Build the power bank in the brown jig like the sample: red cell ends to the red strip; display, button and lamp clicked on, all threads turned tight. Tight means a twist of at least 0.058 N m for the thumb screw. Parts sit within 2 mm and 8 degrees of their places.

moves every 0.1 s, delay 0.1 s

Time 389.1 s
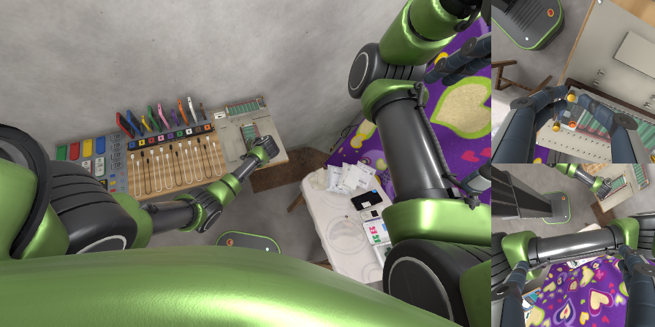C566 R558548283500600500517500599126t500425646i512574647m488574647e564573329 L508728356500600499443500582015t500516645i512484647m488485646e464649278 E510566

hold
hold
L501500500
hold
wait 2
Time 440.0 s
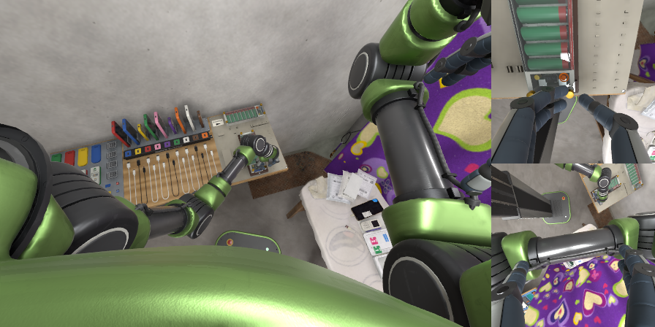C566 R558548283500600500517500599126t500425646i512574647m488574647e564573329 L522726347501600500594499533015t500517645i512485646m488484647e456652271 E510566

L498506500500462501500
L499504499500477500500
hold
hold
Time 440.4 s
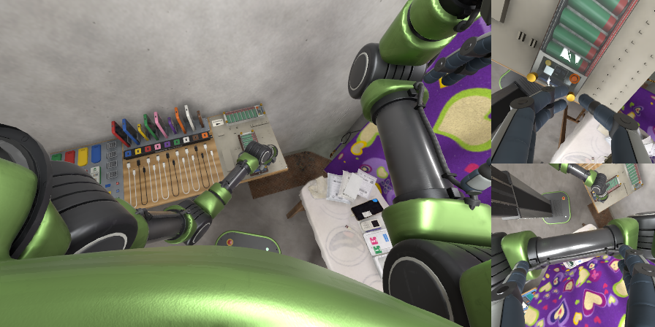C566 R558548284500600500517500599126t500425646i512574647m488574647e564573329 L522728348501600500573500568015t500517645i512485646m488484647e456652269 E510566

hold
hold
L500500499500500501500t500496500i500503500m500504500
L500501499t500495500i500504500m500505500
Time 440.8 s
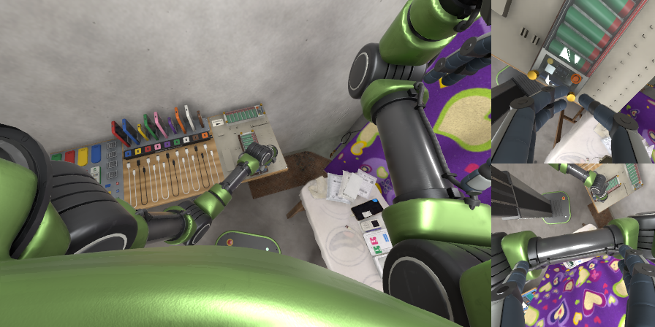C566 R558548284500600500517500599126t500425646i512574647m488574647e564573329 L522728348500600500572500570012t500515645i512486646m488486647e456652269 E510566

L501501499t500495500i500504500m500505500
L501501500500501501500t500495500i500504500m500505500
L501500500500504500500t500495500i500504500m500505500
L501499500500508500500t500497500i500499500m500505500
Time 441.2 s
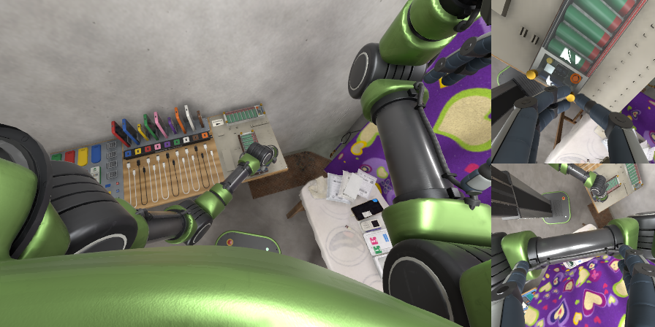C566 R558548284500600500517500599126t500425646i512574647m488574647e564573329 L522728348499600500574500568003t500510646i512488647m488491647e457652270 E510566

L501499499501516499500t500499500i500501500m500503500
L502499499501525499500t500496498i500504498m500502498
L502499498501536499500t500493496i500508497m500504497
L502499498500546499500t500494497m500503498
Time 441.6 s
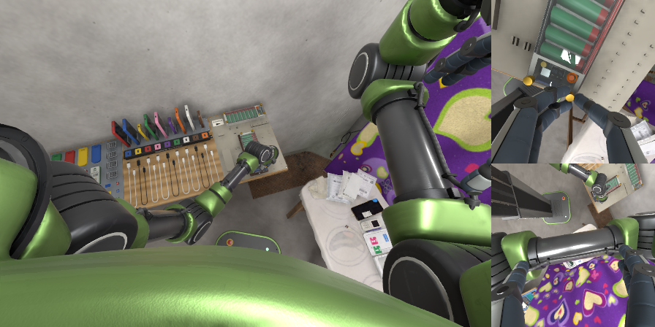C566 R558548284500600500517500599126t500425646i512574647m488574647e564573329 L522728347500600501588500548001t500508645i512488647m488493646e457652271 E510566

L501498497500554499500
L500498497500559499500
L500498496500561499500t500495498i500508497
L499498496500562499500t500494498i500509497
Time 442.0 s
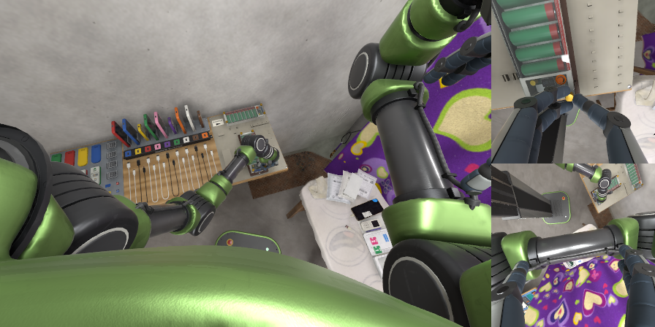C566 R558548283500600500517500599126t500425646i512574647m488574647e564573328 L523728346500600500599500485000t500508645i512488647m488493646e460650278 E510566

L499499496500562500500t500493497i500510497m500503499
L498499497499562500500
L497499497499562500500i500510496
L497499497499562500500
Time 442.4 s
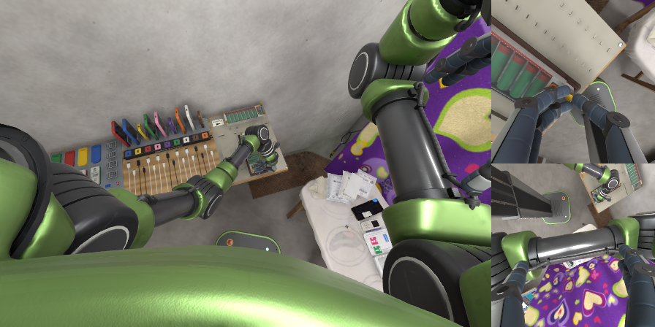C566 R558548283500600500517500599126t500425646i512574647m488574647e564573328 L522728346501600500556499417000t500507645i512488647m488494646e467644290 E510566

L497499498500562501500i500510496
L497499498500562501500
L497499499500563501500
L497499499500563501500
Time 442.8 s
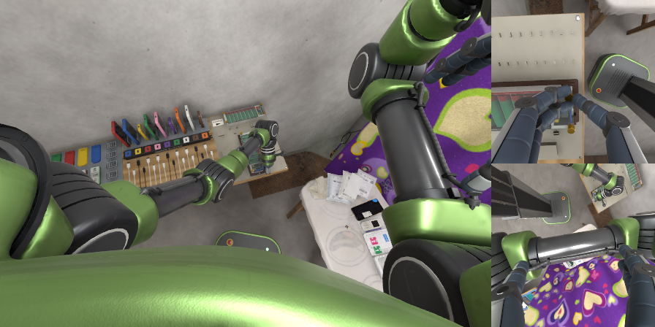C566 R558548283500600500517500599126t500425646i512574647m488574647e564573328 L521728345501600499496499400000t500507645i512488646m488494646e476637298 E510566

L497499500500563501500
L498499500500562501500i500507498m500504499
L498498500500563501500
L498498500501563501500
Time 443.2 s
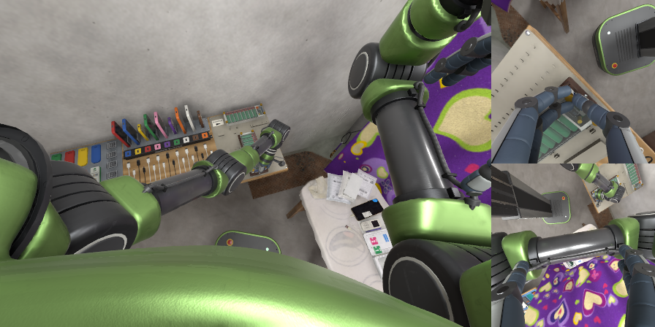C566 R558548283500600500517500599126t500425646i512574647m488574647e564573328 L520728346500600498431499428000t500507645i512489646m488495645e483633300 E510566

L499499501501563500500
L499499501501562500500
L500499501501557500500
L500499500502550500500
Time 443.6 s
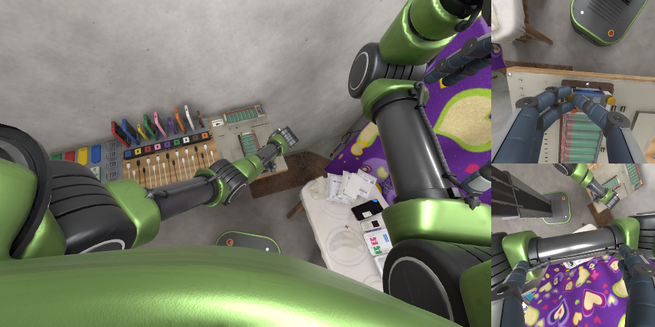C566 R558548283500600500517500599126t500425646i512574647m488574647e564573328 L520728347500600498400500490000t500508645i512489647m488496645e482638292 E510566

L501499500502538500500
L501500499502526499500
L501500499501515499500
hold
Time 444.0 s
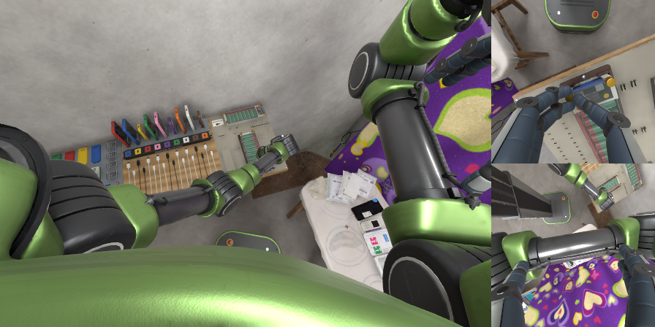C566 R558548283500600500517500599126t500425646i512574647m488574647e564573328 L520728347500600499403501525000t500508645i512490646m488497645e479641287 E510566

L500499498501503500500
hold
hold
hold
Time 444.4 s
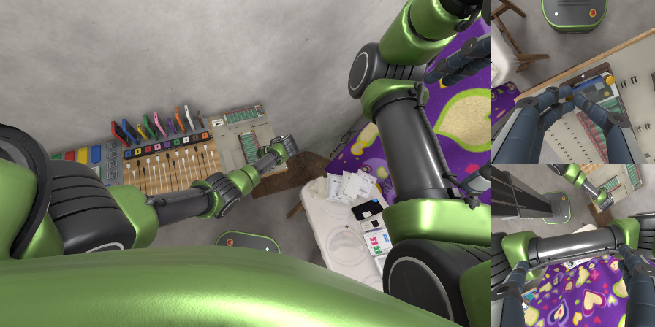C566 R558548283500600500517500599126t500425646i512574647m488574647e564573328 L520728347500600499404500527000t500508645i512490646m488497645e478642286 E510566

L499499499500500500500
hold
hold
L500499498
hold
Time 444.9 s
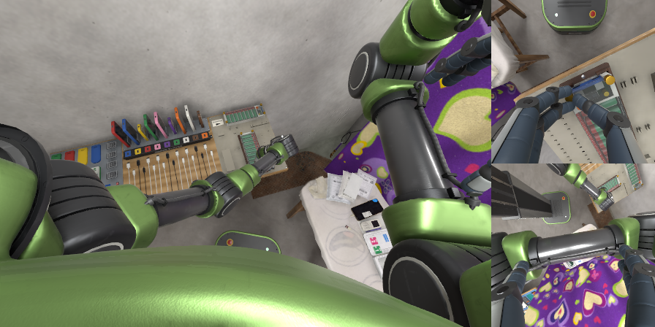C566 R558548283500600500517500599126t500425646i512574647m488574647e564573328 L520728347500600498404501527000t500508645i512490646m488496645e478641287 E510566

L500500498t500498499i500502499m500497500
L500499498502496500500t500505500i500497500m500491501
L500496497502486500500t500509501i500495500m500488502
L500494497502473501500t500509501i500495500m500487502
L500491496501458501500t500505500i500495500m500487502
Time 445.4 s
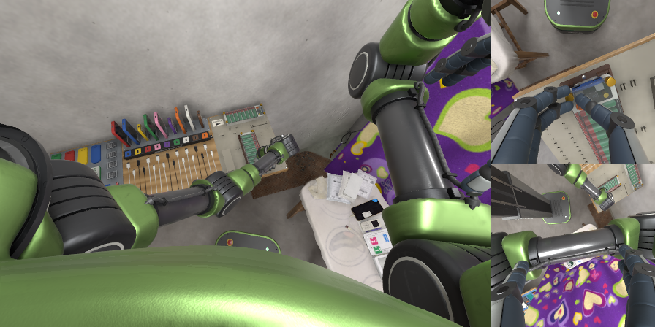C566 R558548283500600500517500599126t500425646i512574647m488574647e564573328 L520727347500600499401500514011t500515645i512486646m488489646e480640288 E510566

L499492497501447501500i500498500m500490502
L500493498501439501500m500498500
L500497498500436501500i500501500m500502500
L500501498500436500500
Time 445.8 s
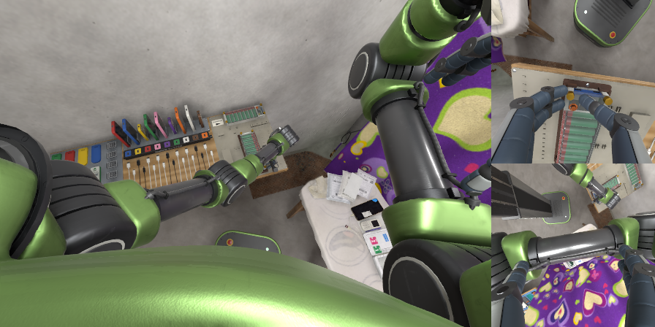C566 R558548283500600500517500599126t500425646i512574647m488574647e564573329 L520726346499600500419499442016t500517645i512484646m488483647e482635296 E510566

L500504499500441499500
L500505499500450499500
L500504499500463499500
L499502498500478500500
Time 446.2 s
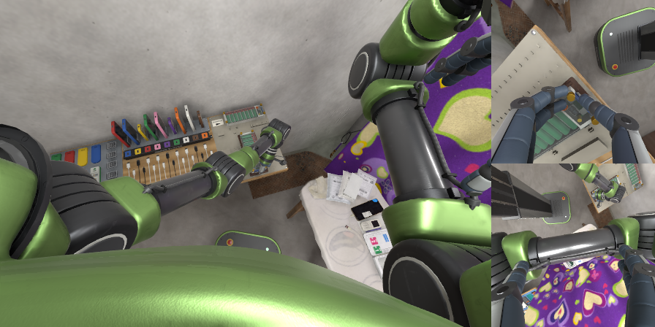C566 R558548283500600500517500599126t500425646i512574647m488574647e564573328 L521727346500600500459500409016t500517645i512485646m488484647e480634300 E510566

hold
hold
hold
hold
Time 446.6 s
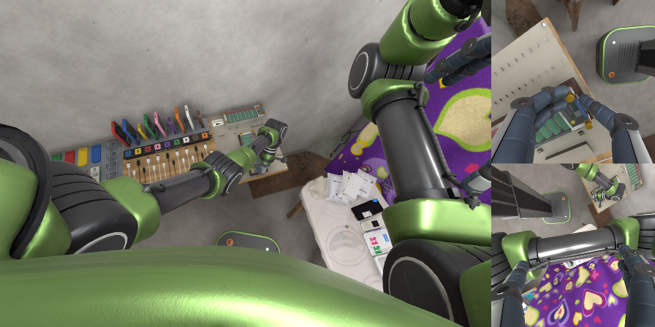C566 R558548283500600500517500599126t500425646i512574647m488574647e564573328 L521728346500600500467500406016t500517645i512485646m488484647e479634300 E510566

L499500500t500499500i500502500m500503500
L499501500t500496500i500505500m500505500
Lm500505500
L498500498500501499500t500496501i500505500m500505500
L498500498500506499500t500496501i500505500m500505500
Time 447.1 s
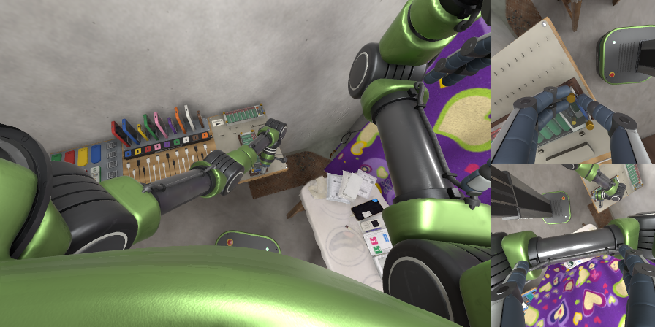C566 R558548283500600500517500599126t500425646i512574647m488574647e564573328 L521728346500600500466500406008t500514645i512489646m488488647e480634301 E510566

L497500497500512500500t500496500i500505500m500505500
L497499498500524500500i500501500m500500499
L497499498499536501500t500496498i500503498m500502498
L497499499499549501500t500494497i500505497m500505498
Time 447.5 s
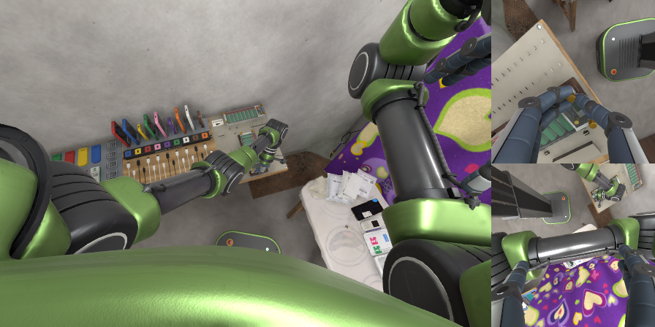C566 R558548283500600500517500599126t500425646i512574647m488574647e564573328 L520728346501600500451500413004t500511646i512490647m488491647e481633300 E510566

L497498500499558501500t500493497i500507497m500506498
L497498501500563500500t500493497
L496499503501565500500t500491496m500508497
L497500502501560500500t500494497m500508497
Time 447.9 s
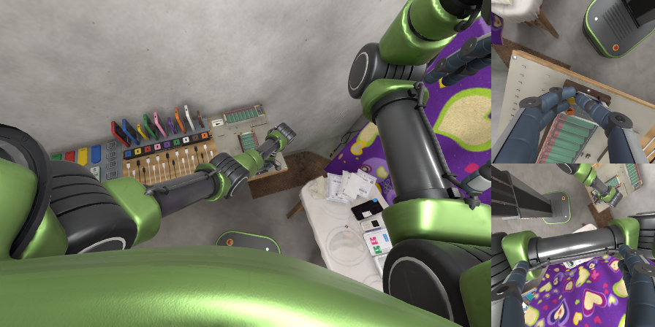C566 R558548283500600500517500599126t500425646i512574647m488574647e563573329 L519728347500600499408500462000t500509645i512496645m488489647e482636295 E510566

L499500502501552500500t500496498m500507498
L500500501501539500500i500501500m500506498
L500500500501527500500
L500500500500515499500t500495498
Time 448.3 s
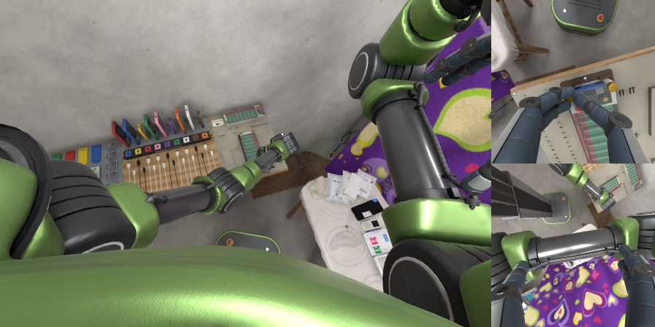C566 R558548283500600500517500599126t500425646i512574647m488574647e564573329 L520728348500600499402500519000t500509644i512494646m488491647e479641288 E510566

L500500499500507499500t500494498i500503499m500506498
Li500504498
L499500499
hold
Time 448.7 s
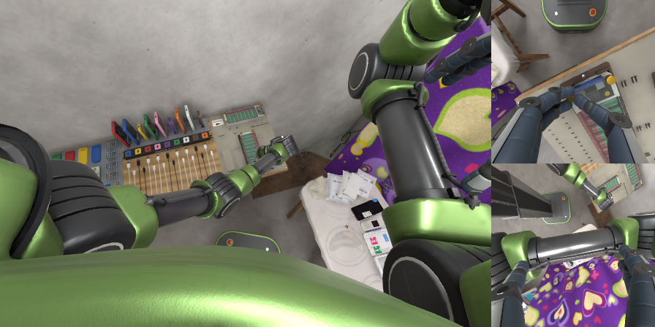C566 R558548283500600500517500599126t500425646i512574647m488574647e564573328 L520728347500600499404501528000t500509644i512494645m488492646e478642286 E510566

hold
Lt500495498i500503499m500504498
Lt500500499i500498500m500499499
Lt500506501i500493501m500494500
Lt500507501i500492501m500493500
Lt500507501i500491501m500493500
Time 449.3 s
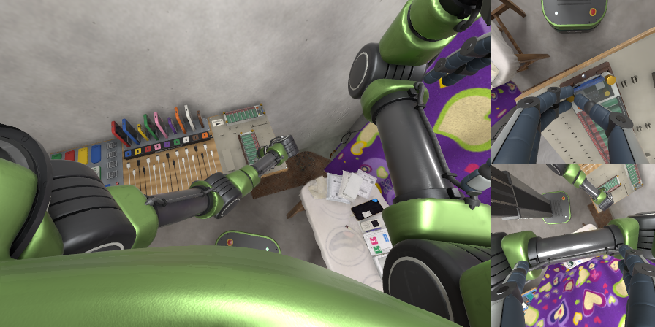C566 R558548283500600500517500599126t500425646i512574647m488574647e564573328 L520728347501600499404501528005t500512645i512491645m488490646e478642286 E510566

Li500493501m500495501
Li500498501m500498501
hold
L499497499i500501500m500501500
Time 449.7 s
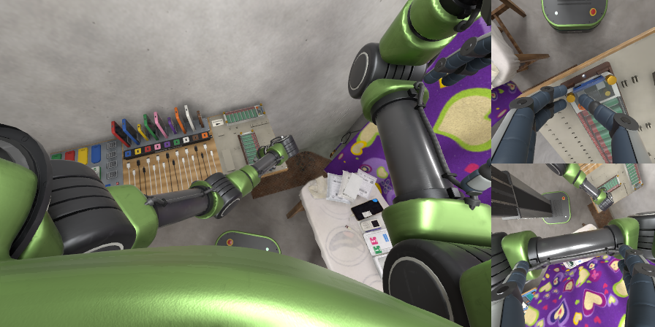C566 R558548283500600500517500599126t500425646i512574647m488574647e564573329 L520728347501600499404501528016t500517645i512483647m488484647e478642286 E510566

L499493499
L499488499
L499486499t500500501
L499487499t500499500
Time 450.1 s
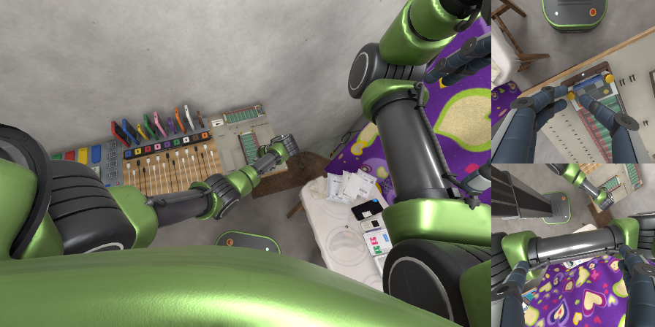C566 R558548283500600500517500599126t500425646i512574647m488574647e564573328 L520725347501600499404501528016t500518646i512484647m488484647e477643285 E510566

hold
hold
hold
hold
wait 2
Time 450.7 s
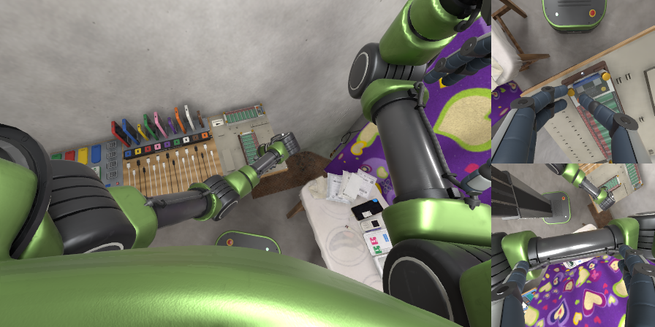C566 R558548283500600500517500599126t500425646i512574647m488574647e564573328 L520724347501600499404501528015t500517645i512484647m488484647e477643285 E510566

B507500500
B518500500
B530500500
B538500500
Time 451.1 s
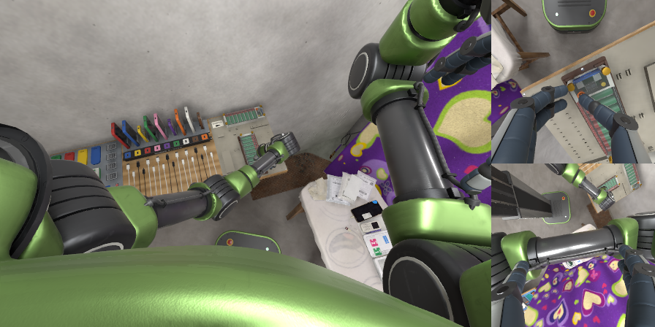C566 R558548284500600500517500599126t500425646i512574647m488574647e564573330 L520723349501600500404501528015t500517645i512484647m488484647e477643287 E510566

B543500500
B543500501
B539500501
B530500500
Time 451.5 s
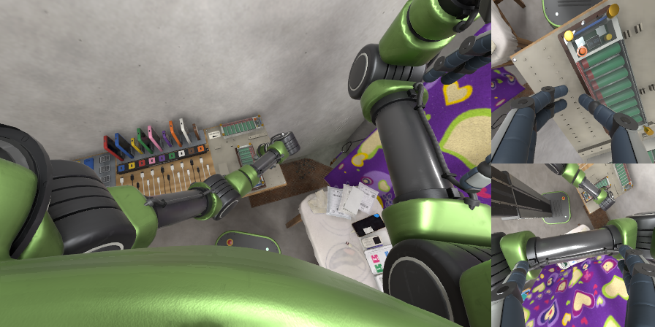C567 R558548283500600499517501599126t500425646i512574647m488574647e563573324 L520724346500600499404501528015t500517645i512484647m488484647e476643281 E510566

B518500500
hold
hold
hold
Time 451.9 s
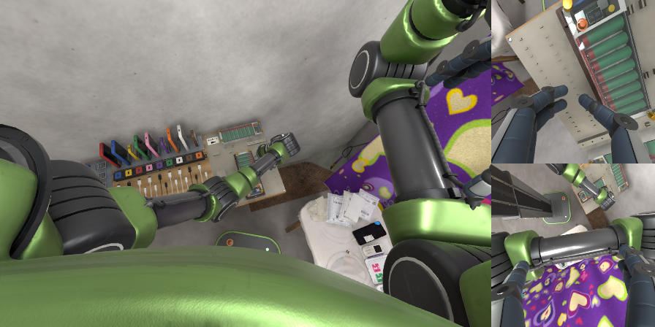C566 R558548282500600500517500599126t500425646i512574647m488574647e564572328 L520723346501600499404501528015t500517645i512484647m488484647e476643283 E510566

hold
hold
hold
hold
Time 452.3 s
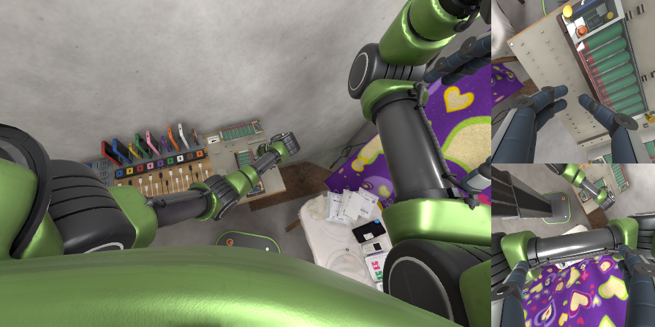C566 R558548284500600500517500599126t500425646i512574647m488574647e564573329 L520724348501600499404501528015t500517645i512484647m488484647e477643286 E510566

hold
hold
hold
hold
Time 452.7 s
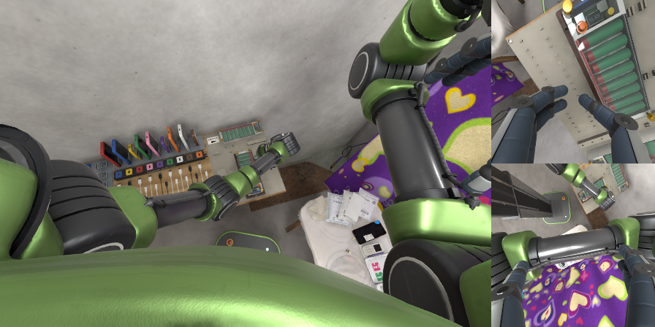C566 R558548283500600500517500599126t500425646i512574647m488574647e564573328 L520723347501600499404501528015t500517645i512484647m488484647e477643285 E510566

hold
L497500502500489500500
L493500504500477499500
L488499506503458496500
